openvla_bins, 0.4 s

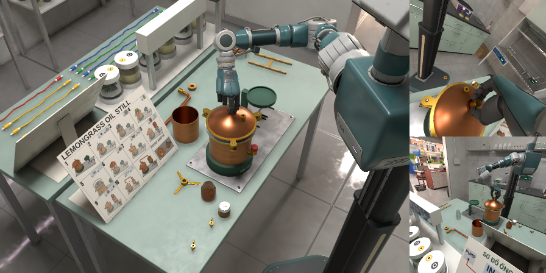R 95 -102 1428, 2 71 71, 10 70 -71, 13, tips 14 31 124, 24 58 126, 5 60 126, -10 43 56, -22 42 51. Base. Camera 1250, -1 -69 -73

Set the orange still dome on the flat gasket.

128 129 129 128 128 128 1 128 128 128 128 128 128 128 128 128 128 128 128 128 128 128 128 128 128
